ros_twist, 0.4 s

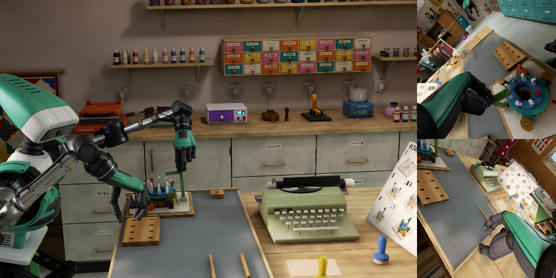R 415 -429 203, -1 0 -100, 90 43 0, 30, tips 15 24 124, 24 69 125, 6 69 125, -10 40 66, -22 39 60. L 559 139 156, 1 -1 -100, 0 100 -1, 0, tips 14 -43 122, 24 -47 124, 4 -51 125, -10 -41 60, -22 -41 54. Base. Camera 528 -1712 701, 7 97 -23, 100 -8 -2

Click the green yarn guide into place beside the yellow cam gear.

right_twist: {linear: {x: 0.000, y: 0.000, z: -0.001}, angular: {x: 0.00, y: 0.00, z: 0.00}}
right_gripper: {position: 0.029}
right_thumb: {thumb_x: 0.000, thumb_y: 0.000, thumb_z: 0.000}
right_index: {index_x: 0.000, index_y: 0.000, index_z: 0.000}
right_middle: {middle_x: 0.000, middle_y: 0.000, middle_z: 0.000}
right_ring: {ring_x: 0.000, ring_y: 0.000, ring_z: 0.000}
right_little: {little_x: 0.000, little_y: 0.000, little_z: 0.000}
left_twist: {linear: {x: 0.000, y: -0.003, z: 0.030}, angular: {x: -0.01, y: 0.00, z: 0.00}}
left_gripper: {position: 0.000}
left_thumb: {thumb_x: -0.003, thumb_y: 0.001, thumb_z: 0.000}
left_index: {index_x: 0.001, index_y: -0.002, index_z: 0.002}
left_middle: {middle_x: 0.000, middle_y: 0.000, middle_z: 0.000}
left_ring: {ring_x: 0.000, ring_y: 0.000, ring_z: 0.000}
left_little: {little_x: 0.001, little_y: 0.000, little_z: 0.003}
cmd_vel: {linear: {x: 0.000, y: 0.000}, angular: {z: 0.000}}
